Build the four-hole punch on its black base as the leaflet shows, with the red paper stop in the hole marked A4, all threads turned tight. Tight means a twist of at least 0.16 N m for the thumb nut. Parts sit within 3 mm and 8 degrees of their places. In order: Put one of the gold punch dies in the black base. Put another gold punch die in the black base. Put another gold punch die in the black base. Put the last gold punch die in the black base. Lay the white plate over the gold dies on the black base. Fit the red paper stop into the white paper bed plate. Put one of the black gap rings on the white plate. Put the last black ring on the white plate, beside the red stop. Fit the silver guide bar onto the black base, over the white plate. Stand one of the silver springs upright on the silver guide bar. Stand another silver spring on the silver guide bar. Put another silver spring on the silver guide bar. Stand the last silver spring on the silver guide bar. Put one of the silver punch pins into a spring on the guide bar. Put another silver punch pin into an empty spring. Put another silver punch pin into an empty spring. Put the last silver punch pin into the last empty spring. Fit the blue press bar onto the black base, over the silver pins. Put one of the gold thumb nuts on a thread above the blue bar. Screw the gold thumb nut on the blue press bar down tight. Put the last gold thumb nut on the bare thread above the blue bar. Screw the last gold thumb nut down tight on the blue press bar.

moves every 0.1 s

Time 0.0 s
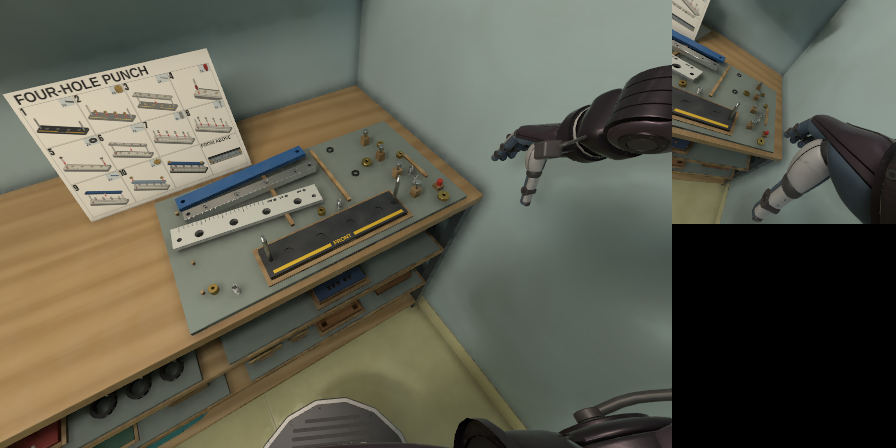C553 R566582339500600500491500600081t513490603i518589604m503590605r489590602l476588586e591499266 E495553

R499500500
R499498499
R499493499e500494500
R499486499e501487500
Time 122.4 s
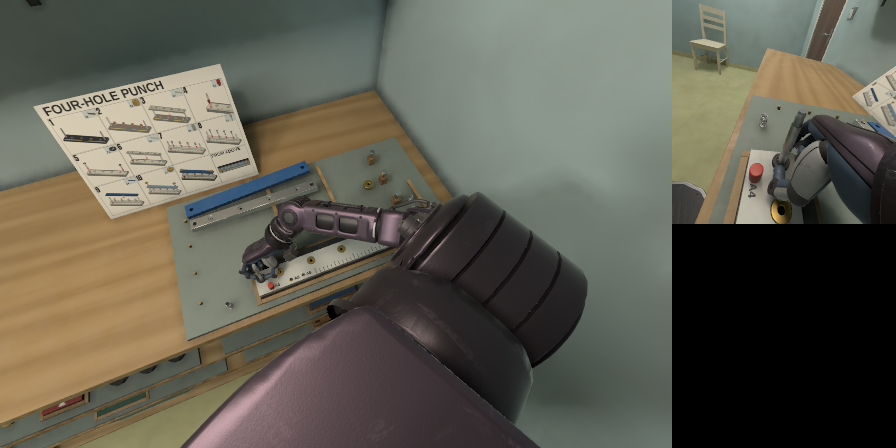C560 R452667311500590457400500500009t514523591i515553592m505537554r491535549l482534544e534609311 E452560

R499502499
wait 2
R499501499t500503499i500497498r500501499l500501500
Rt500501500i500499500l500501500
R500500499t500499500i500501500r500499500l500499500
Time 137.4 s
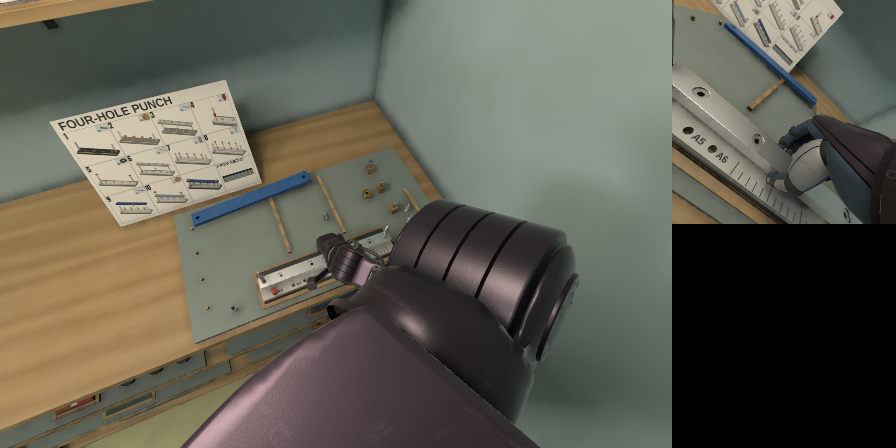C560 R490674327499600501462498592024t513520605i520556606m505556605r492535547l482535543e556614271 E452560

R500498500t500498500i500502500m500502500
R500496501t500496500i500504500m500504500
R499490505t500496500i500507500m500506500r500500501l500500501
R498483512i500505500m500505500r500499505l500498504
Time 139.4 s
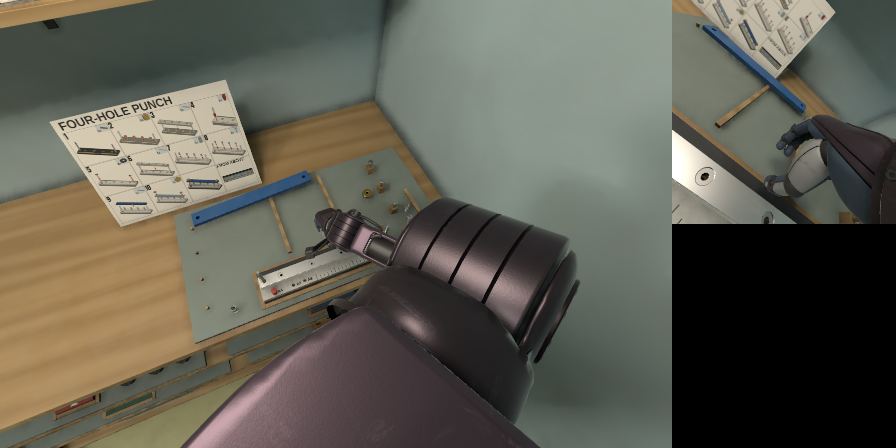C560 R489667340500600500462500592035t513516605i520563606m505563605r492534556l482533550e555613283 E452560

Rt499494501i498508501m499491496
Rt499485501i496517501m499481483
Rt500478499i496522499m500476467
Rt501480498i495518497m501483463
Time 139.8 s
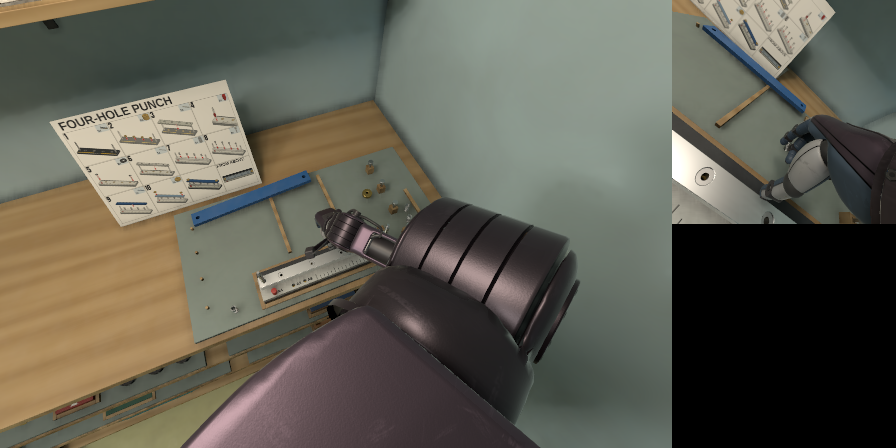C560 R489667340500600500462500592046t512502606i517579607m504543588r492534556l482533550e555613283 E452560

Rt500487497i496510497m501493476
hold
Rm500500497
Rt500499500m500500498
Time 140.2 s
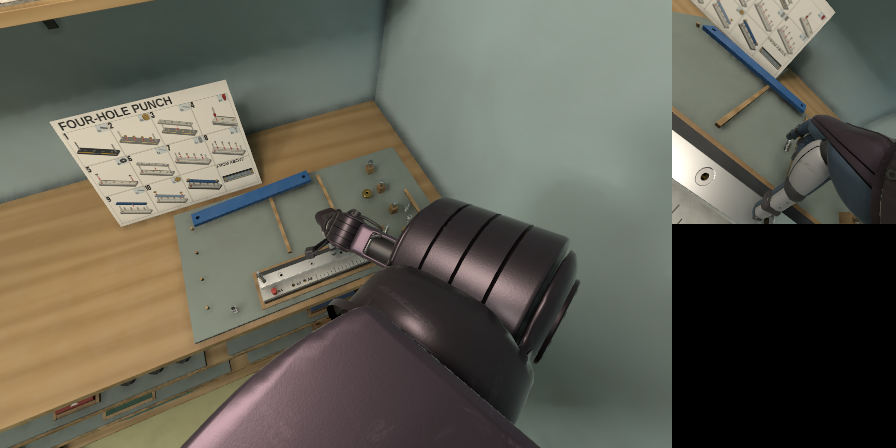C560 R489667340500600500462500592060t512490603i513589604m505537564r492534556l482533550e555613283 E452560

R500500502500504501500t500515501i499489501
R500500506499510503500t501517502i500488502
R500500509498516505500t500515501i500487501
R499500510498518506500t500511500i500488500
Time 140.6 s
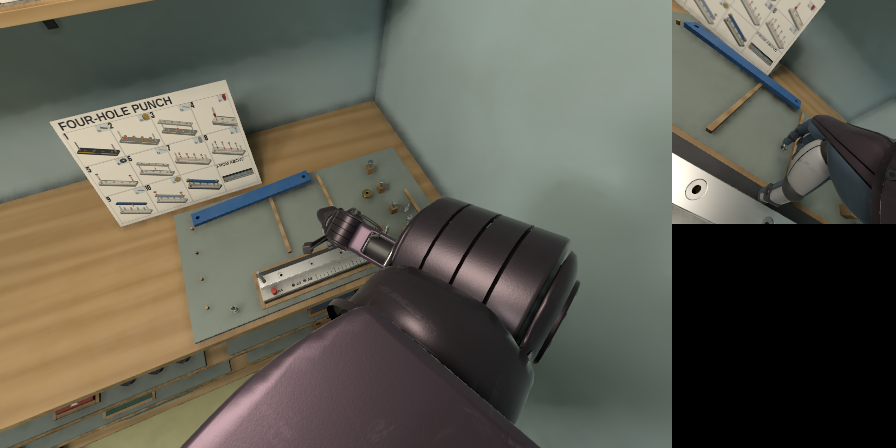C560 R490667342496600499473500596040t513505605i513577606m505537563r492534556l482533550e553615281 E452560

R499501510499519506500t500511500i500489500
R500501510500519506500t500513500i500489500
R500501510500519506500t500510500i500488500
R500501510500519506500t500508500i500488500e482507493
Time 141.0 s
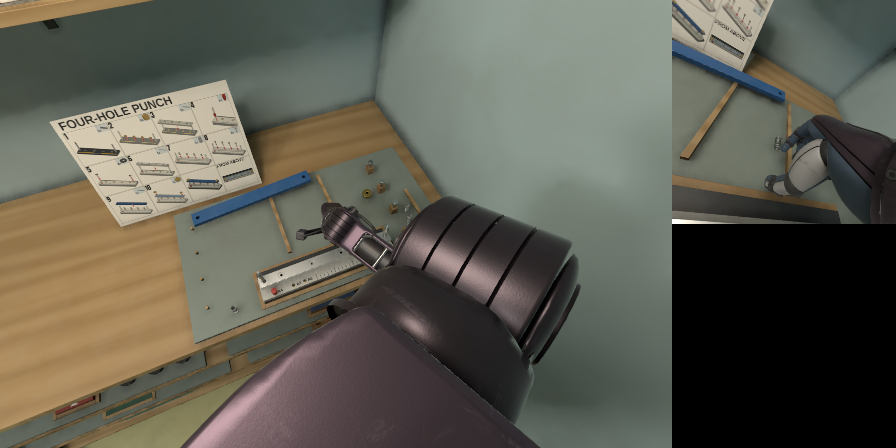C560 R490667346488599499495500600022t513516605i513565606m505537563r492534556l482533550e546619277 E452560

R499500510501520506500t500502499i500495499e481507494
R500500509501520506500t500509498i501489498m500500498r500500498l500500499e482506495
R500500509501519506500t500502499i500496499m500501500r499500500l500501500e485504499
R500501509502519505500t501508498i501491498m500500499r499500499l500500499e490502504
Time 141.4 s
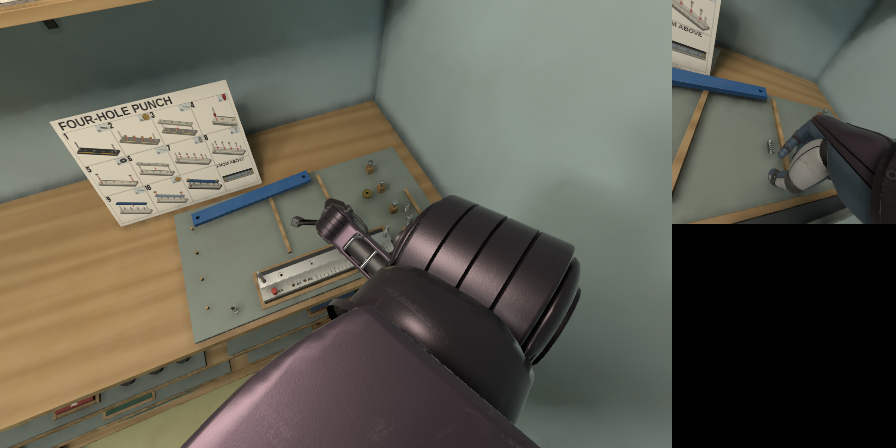C560 R490668350480598505524500597007t513525604i513552604m505537561r492534555l482533549e539621275 E452560

R499501509502519505500t500499501i499503501m500500501r500500501l500500501e491502506
R499501509503519505500t500503500i500498500r501500500l500499500e491502507
R499501509503519505500t499496501i499504501r500500501l500500501e491501507
R499501509504519505500t500498501i500503501e488502505
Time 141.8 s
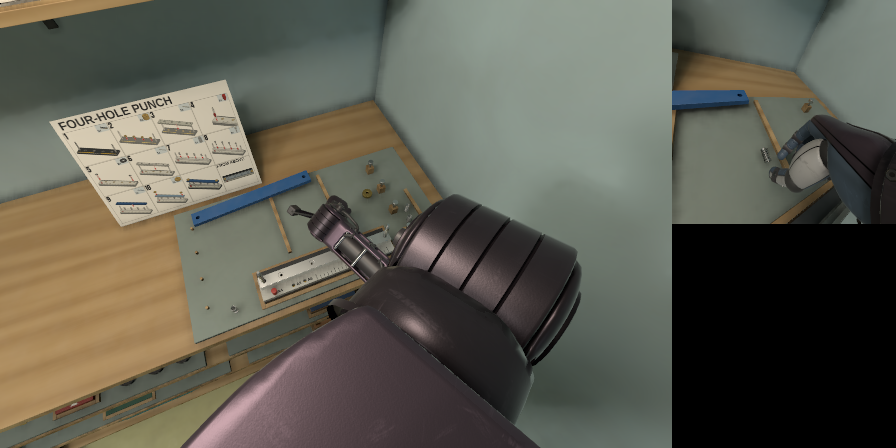C560 R489668354475596512545500589005t513526604i513551605m505537562r492534555l482533550e536621278 E452560

R499502509504519505500e482503501
R499502509504519505500e478504498
R499503508504519505500e476503498
R499504508504520504500e475503499
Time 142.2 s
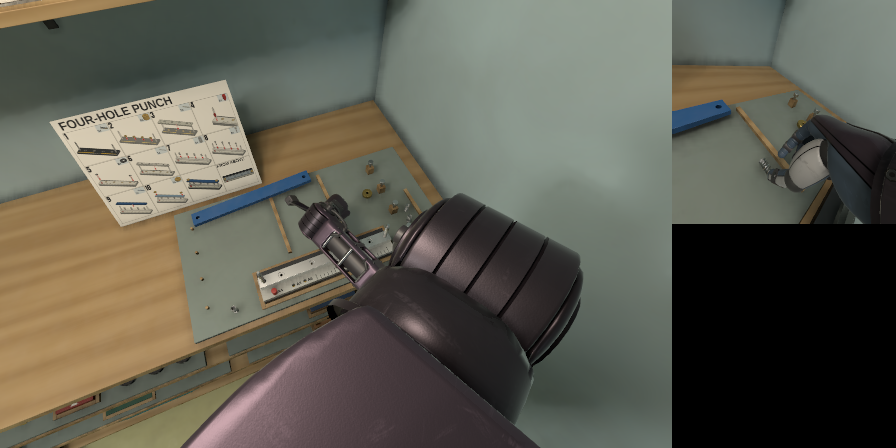C560 R489669358473593524566500575009t513524605i513554606m505537562r491534556l482533550e528623277 E452560

R498505507505519504500
R499506507505519503500
R499507506505519503500
R499508504505520503500
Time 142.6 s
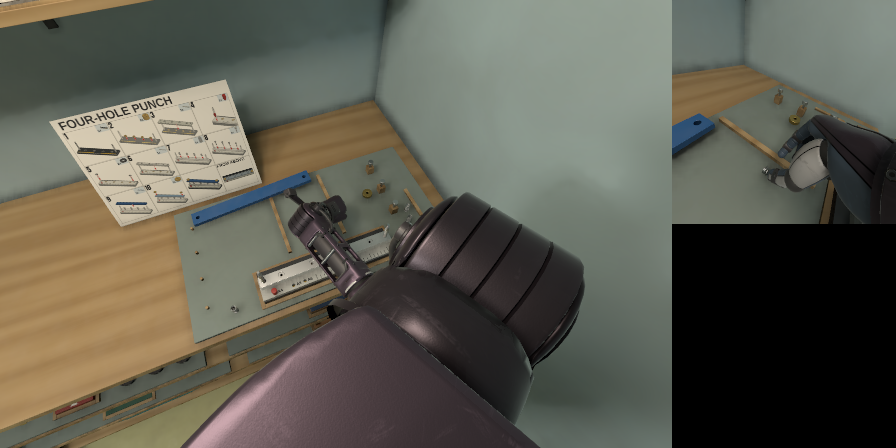C560 R489671362477590537585500552009t513524605i513555606m505537562r491534556l482533550e518623278 E452560

R498510502505517503500
R499512501504513501500
R499511500503508500500
hold
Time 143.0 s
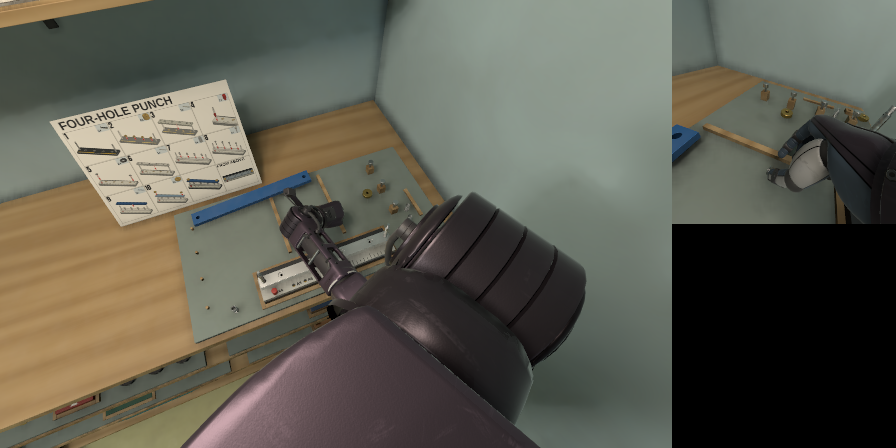C560 R489675363483587546593500536009t513524605i513555606m505537562r491534556l482533550e511623279 E452560

hold
hold
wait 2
R499506499
R499512499
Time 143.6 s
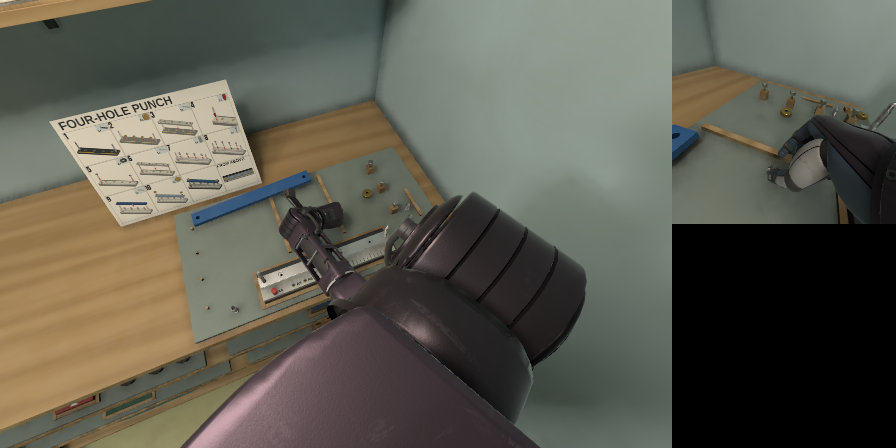C560 R489676363483587547594500535009t513524605i513555606m505537562r491534556l482533550e511623279 E452560

R499514499
R500512499
R500508499
R500504499
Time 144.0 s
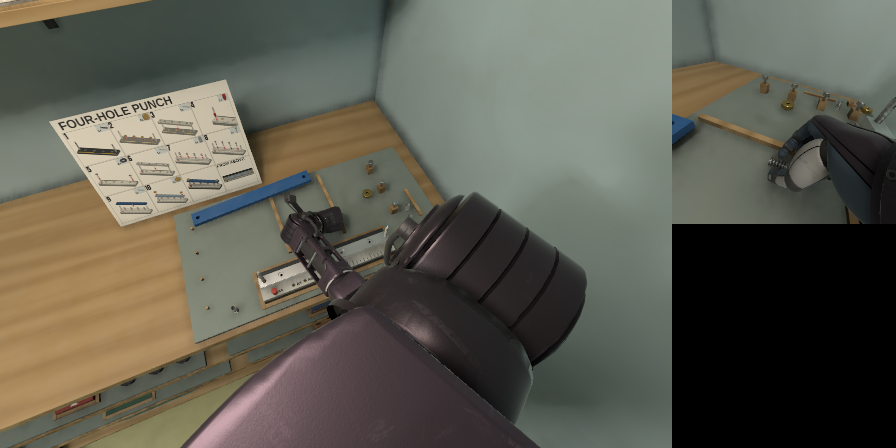C560 R489681363483587547594500535009t513524605i513555606m505537562r491534556l482533550e510622281 E452560

hold
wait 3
Rt500504499i500496499
Rt501509498i501492498m500500499r500500498l500500498
Rt501514496i502488496m500500497l501500498
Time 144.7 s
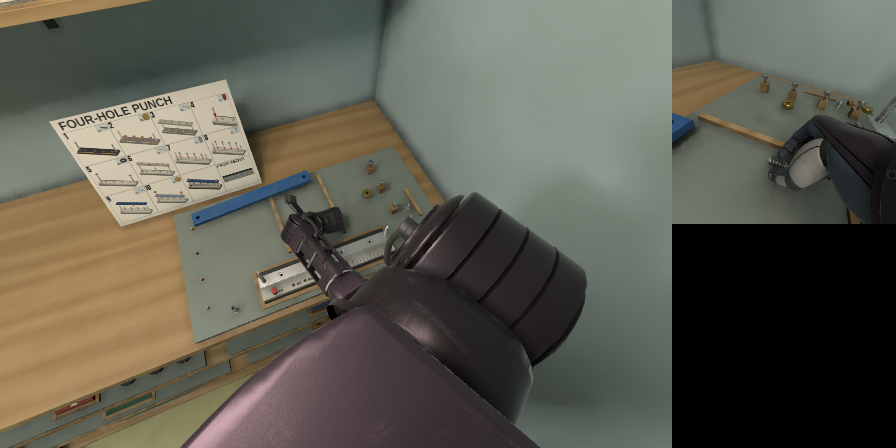C560 R489682363483587547594500535004t513527604i513551605m505537562r491534555l482533550e510622281 E452560

Rt501513496i502489496r500500497
Ri501489496m500500497l501500498
Rm500500497r500500498
Rr500500498l500500498
Rm500500497r500500498l500500498
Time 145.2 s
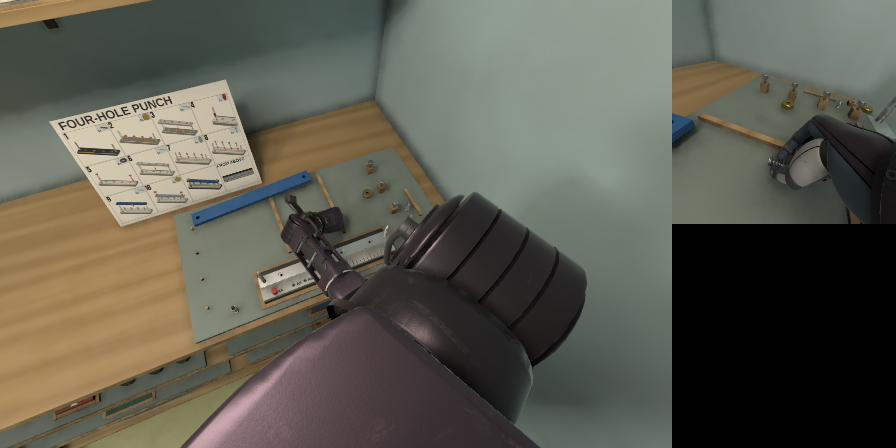C560 R489682363483587547594500535001t513529604i513549604m505537557r492534552l482533547e510622281 E452560

Rr500500498
hold
Rm500500498r500500498l500501498
hold
R500498500
R499495500m500501498r500501498l500501499
R497487501499498500500
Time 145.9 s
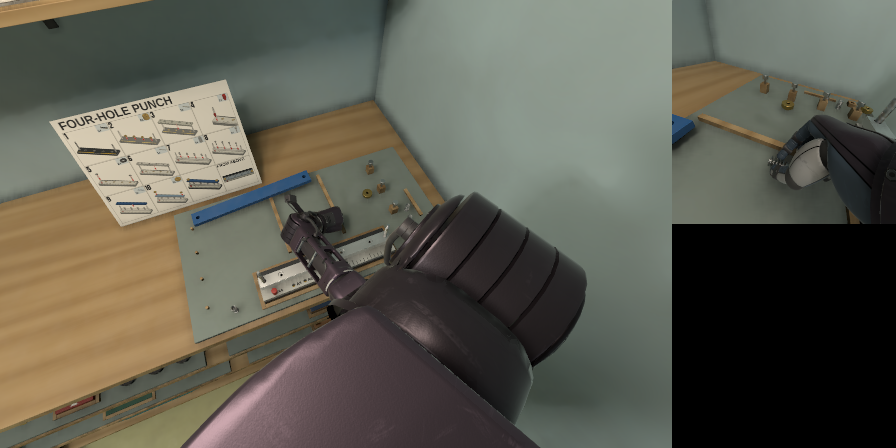C560 R489681363483587547594500535001t513529604i513549604m505537554r492534549l482534544e510622281 E452560

R493481502497496499500
R492482504495491498500
R491488506493486496500
R491493507491482495500r500501499e510499512
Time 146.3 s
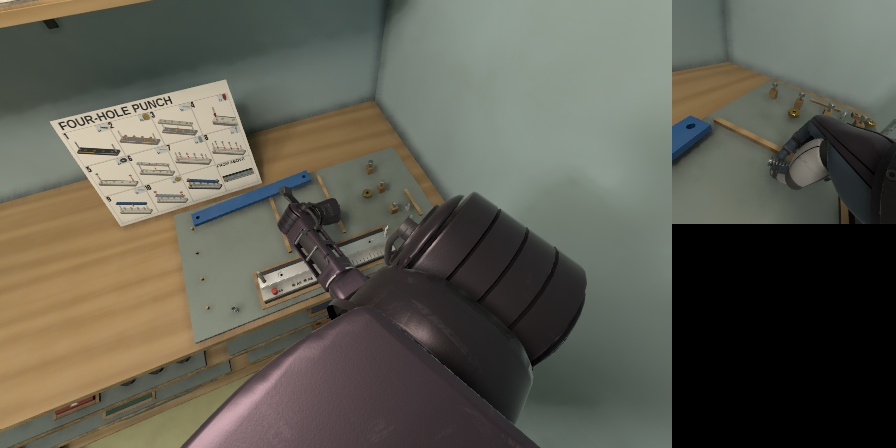C560 R487675364481589541591500542002t513529604i513549604m505538553r492535547l482535543e511622281 E452560

R490495506491482495500e510498514
R490496506491482494500
R490496505492482494500
R490497505492482493500
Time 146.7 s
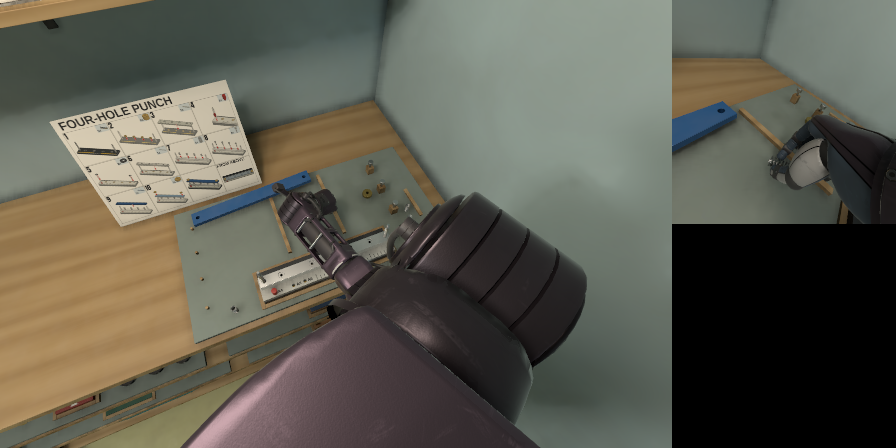C560 R482674366480595523576500565002t513529604i513549604m505538553r492535547l482535543e514621286 E452560

R490497505493482493500
R490498505493482492500
R490498506493482492500
R489498506494482491500
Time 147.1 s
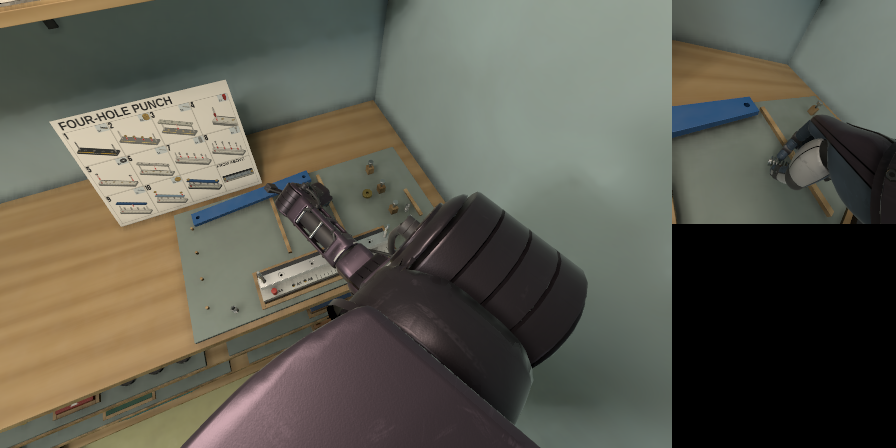C560 R479673368486598511560500580002t513529604i513549604m505538553r492535547l482535543e514620292 E452560

R489498505495482491500
R488498505495482491500
R489498505495482490500
R489498505496482490500
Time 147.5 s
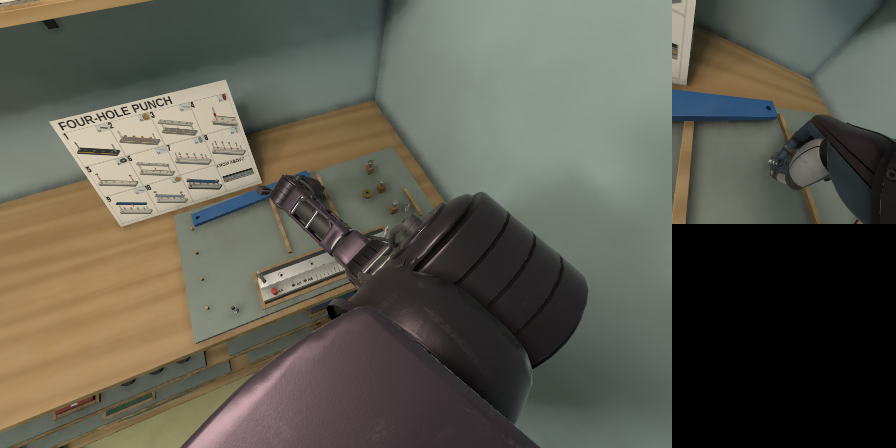C560 R476673370497600502539500592002t513529604i513549604m505538553r492535547l482535543e513618298 E452560

R489498504497482490500
R489498504498482490500
R489498504499482490500
R489498504499482490500
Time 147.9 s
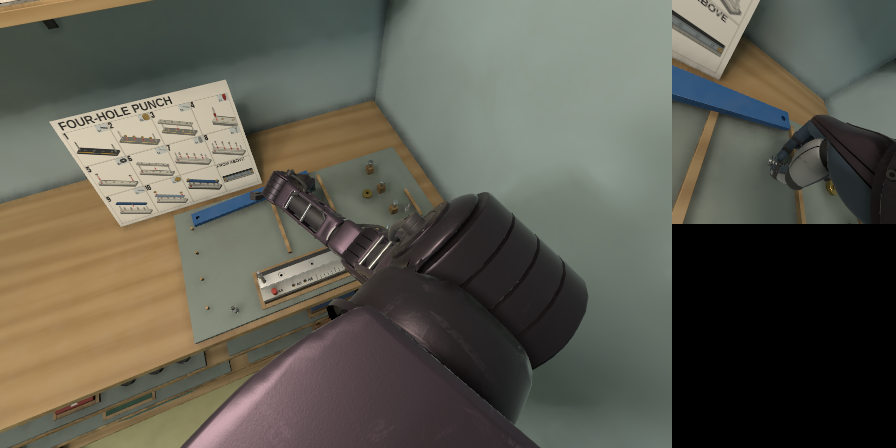C560 R471672372513599499512499599002t513529604i513549604m505538553r492535547l482535543e511615302 E452560

R489498503499482490500
R489498503500482490500
R489499503501483490500
R489499503502483490500
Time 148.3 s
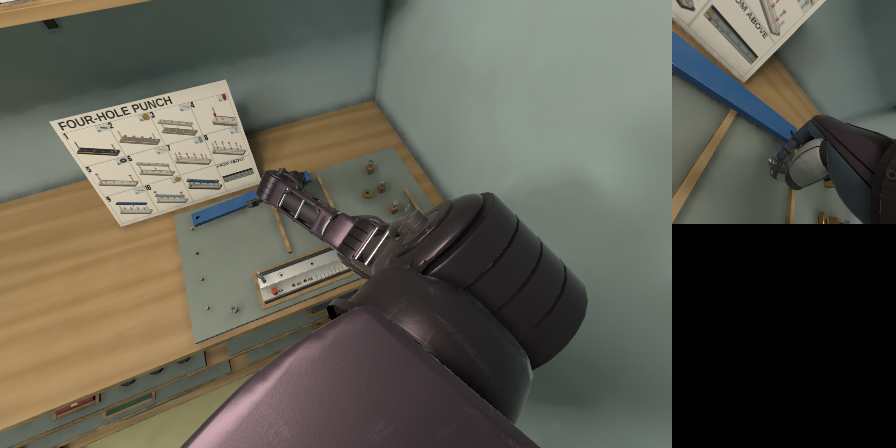C560 R468672374526596503488500599002t513529604i513549604m505538553r492535547l482535543e509613305 E452560

R489499503502482490500
R489498503503482490500
R490498503503482490500
R490499502504482490500
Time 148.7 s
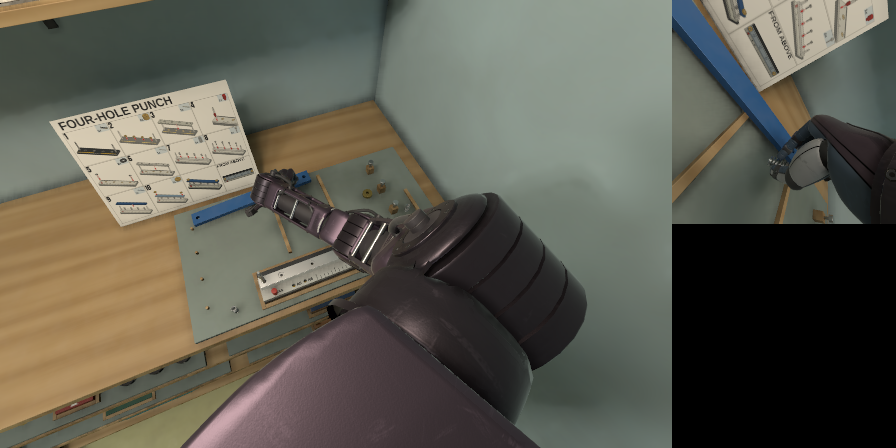C560 R464671376537592514465500594002t513529604i513549604m505538553r492535547l482535543e508612308 E452560

R489499502505482491500
R489499502506482491500
R490498502506482491500
R491499502506482492500
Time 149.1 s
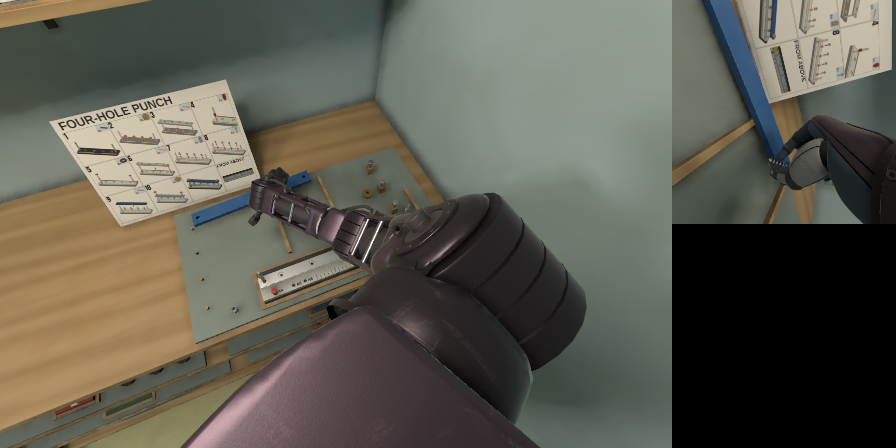C560 R460671377543585531443499582002t513529604i513549604m505538553r492535547l482535543e508611309 E452560

R491499502506483492500
R491500502507483493500
R490499502508482493500
R491499502508482493500
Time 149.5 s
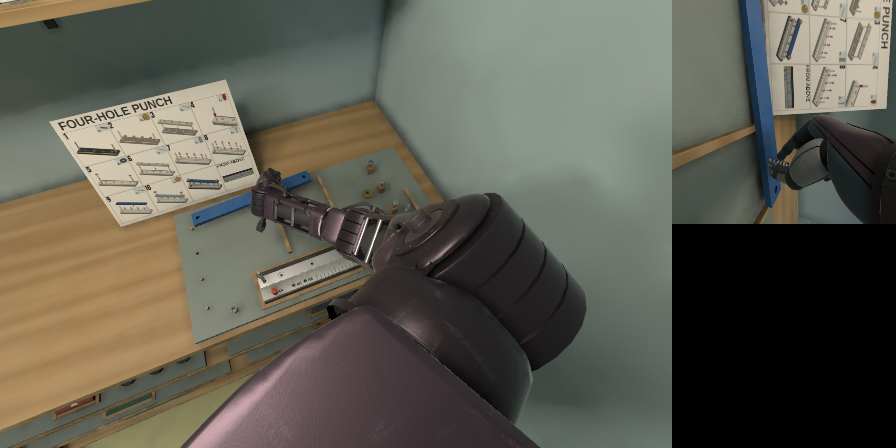C560 R456671379542577548425499566002t513529604i513549604m505538553r492535547l482535543e509611310 E452560

R491499502509482494500
R492500502509482495500
R492501502509482495500e506497506
R492500502509482495500
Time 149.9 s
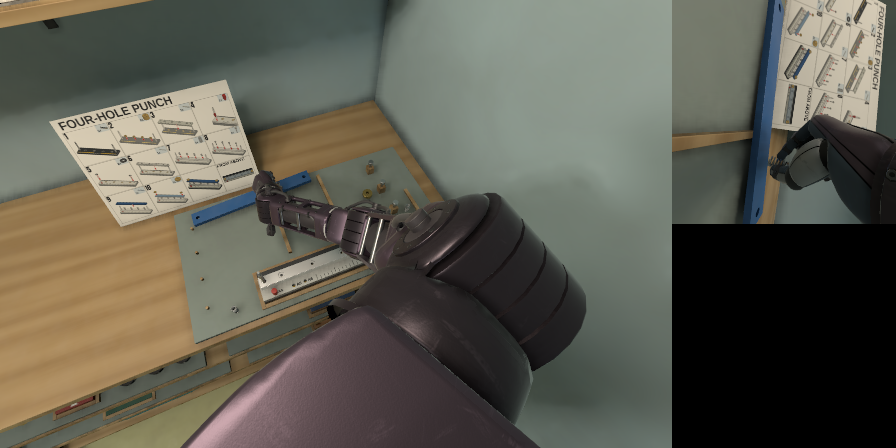C560 R453670381534567567411499546002t513529604i513549604m505538553r492535547l482535543e511610311 E452560

R492500503510482496500
R491501502510482497500
R492503503510483497500
R493505503509486498500
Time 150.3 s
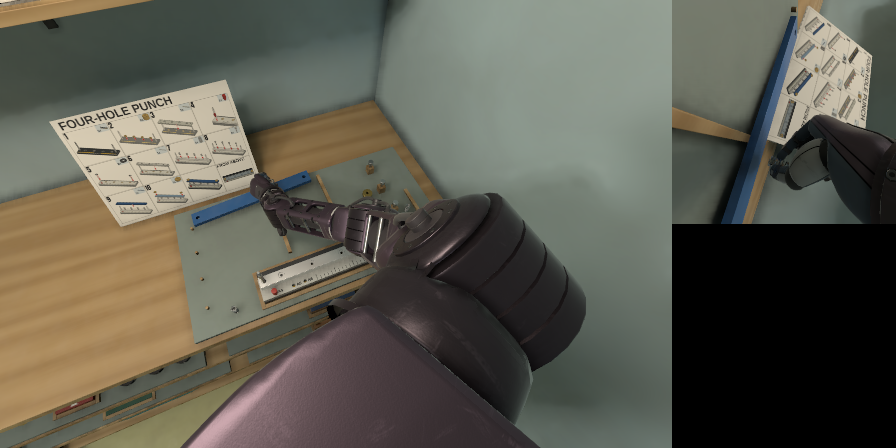C560 R449671383519555581403499524002t513529604i513549604m505538553r492535547l482535543e511610312 E452560

R494508502507489499500
R496507500503493500500
R498503499501497500500
hold
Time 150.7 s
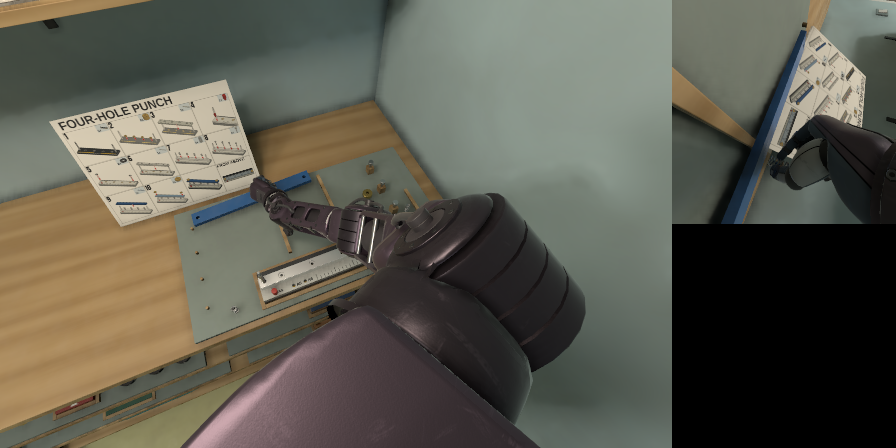C560 R447673384511550586401499513002t513529604i513549604m505538553r492535547l482535543e508610311 E452560

hold
hold
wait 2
R501499499
hold
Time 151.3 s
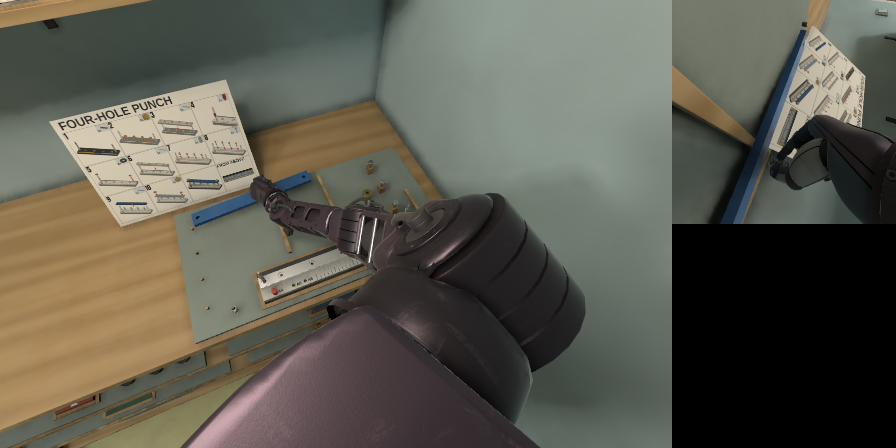C560 R447673384511550586401499513002t513529604i513549604m505538553r492535547l482535543e508610311 E452560

hold
hold
R500501499499500498500
R500502498498500497500
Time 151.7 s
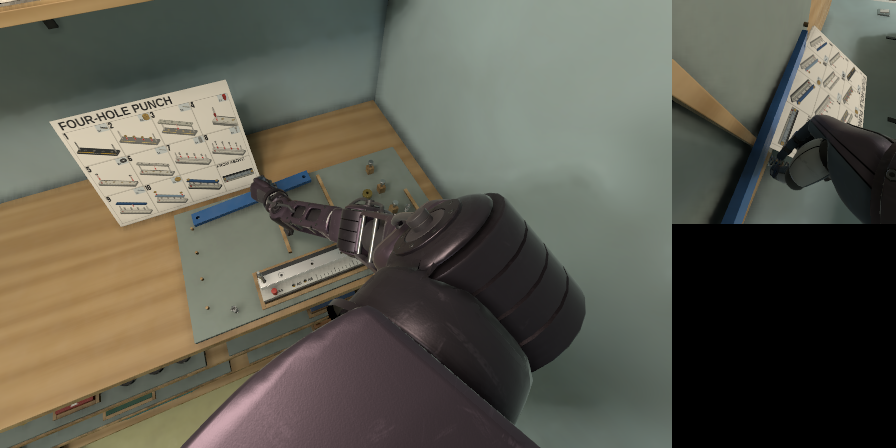C560 R448673384511551585401500513002t513529604i513549604m505538553r492535547l482535543e508610312 E452560

R499503499498500497500
R499503499
R500503499
R500503499
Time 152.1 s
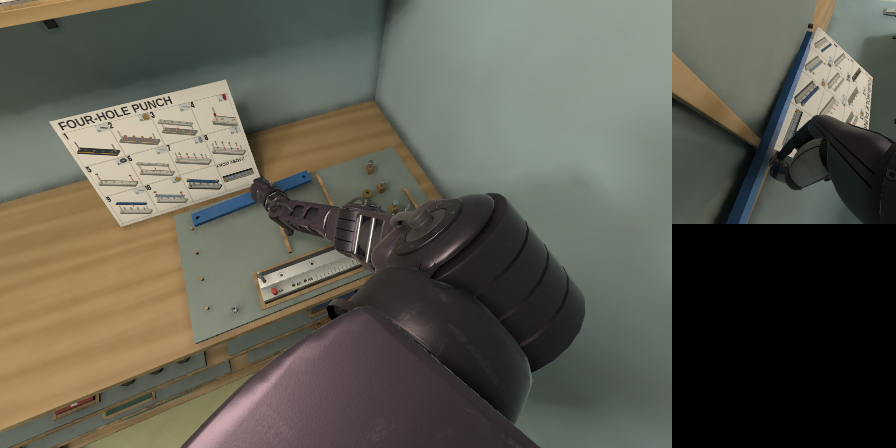C560 R448675384512551585401502513002t513529604i513549604m505538553r492535547l482535543e507609312 E452560

hold
hold
hold
Rt501509497i501493498r500501500
Rt500503499i500498499r500501500
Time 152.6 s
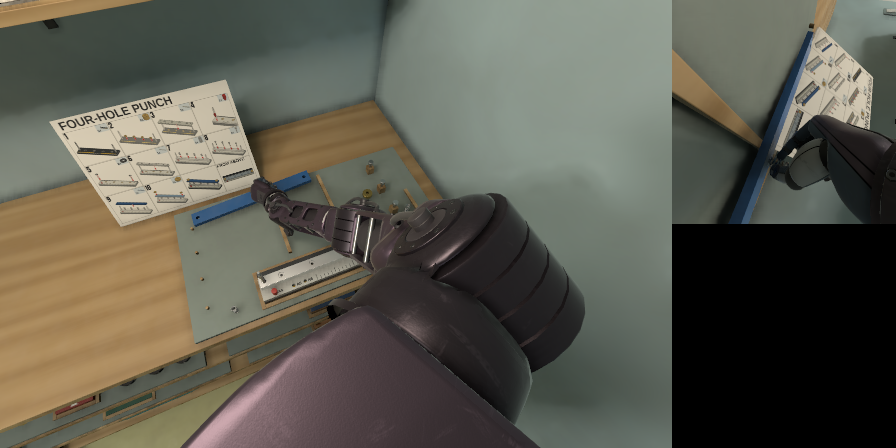C560 R448675384512552585401502513002t513529604i513550604m505538553r492536547l482535543e506609311 E452560

Rt500499500i500501500r500499500
Rt500496500i500503500r500499500
Rt500495500i500504500
Rt500492500i500507500m500499504r500499503l500500501
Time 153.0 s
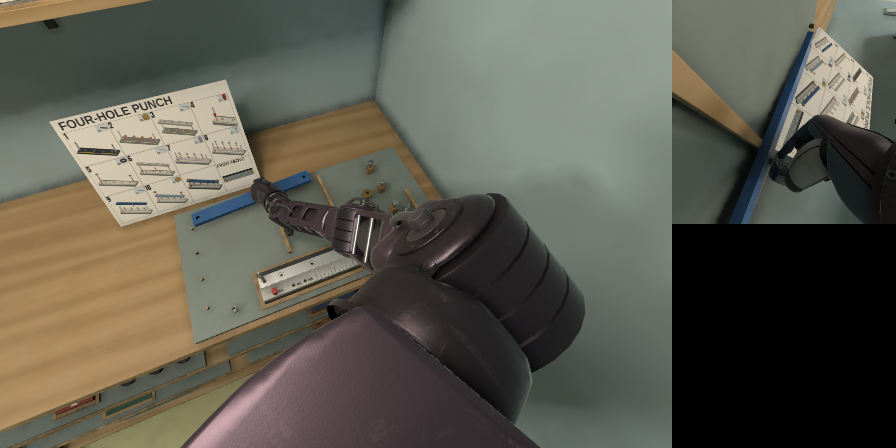C560 R448675384512552585401502513007t513526604i513553605m505538553r492535547l482535543e506609311 E452560

Ri500505501m500499503l500498505
Rm500500505r500499506
Ri500501501m500500505l500499502
R500498499m500500505l501500501
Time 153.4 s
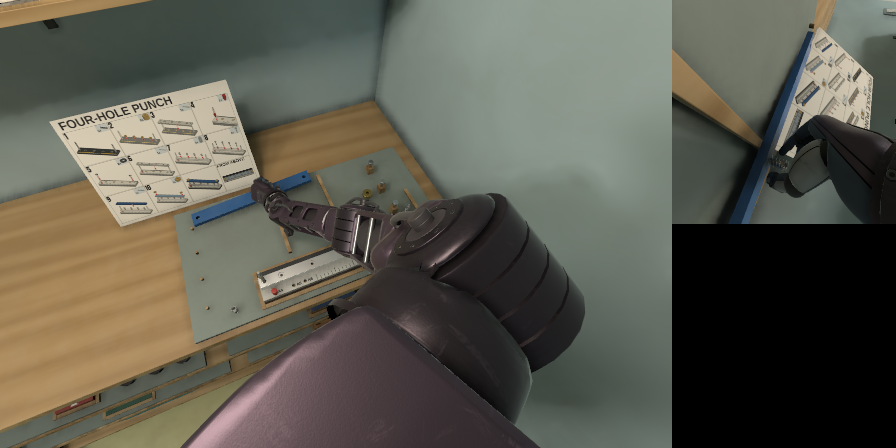C560 R448675384512552585401502513015t513520604i513558606m505537558r492534552l482533548e506609311 E452560

R500495499m500499504r500500502l501500501
R500489499499500500500i499500500
R501485500497500501500r500500502l500500502
R501487501492500502500m500500501
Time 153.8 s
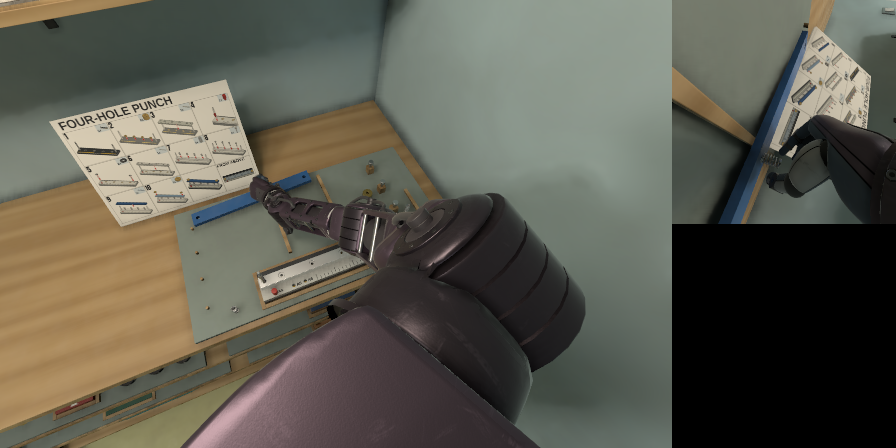C560 R448672384512553584401502513015t513520604i513558606m506536562r492534555l482533549e510609313 E452560

R500491500486500503500
R499494500482500503500
R499495501481500503500
R500496501481500503500
